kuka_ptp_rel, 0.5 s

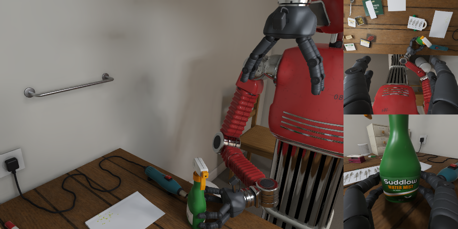R joints 13 16 -53 101 115 94 -5, 492 -205 45, 76 -64 -14, -64 -77 2, 72, tips 19 -44 146, 18 44 146, -18 44 146, -18 -45 146. L joints 135 5 -101 70 -49 98 -26, 470 -31 486, 0 0 -100, 0 -100 0, 126, tips 18 74 147, 18 -74 147, -18 -74 147, -18 74 147. Torso joints 420. Camera 1033 125 614, -72 -59 -37, -64 77 1

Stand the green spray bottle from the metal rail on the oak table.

R: PTP_REL {A1 -0.25, A2 -0.02, A3 0.04, A4 -0.23, A5 -0.10, A6 -0.24, A7 0.91}
R: GRIP(76.9)
R: SET_thumb({thumb_x 0.2, thumb_y -35.6, thumb_z 7.4})
R: SET_index({index_x -0.5, index_y 50.8, index_z 15.6})
R: SET_middle({middle_x -0.5, middle_y 50.5, middle_z 15.0})
R: SET_ring({ring_x -0.5, ring_y -50.4, ring_z 14.5})
L: PTP_REL {A1 -0.02, A2 -0.04, A3 -0.01, A4 -0.08, A5 -0.01, A6 0.02, A7 -0.04}
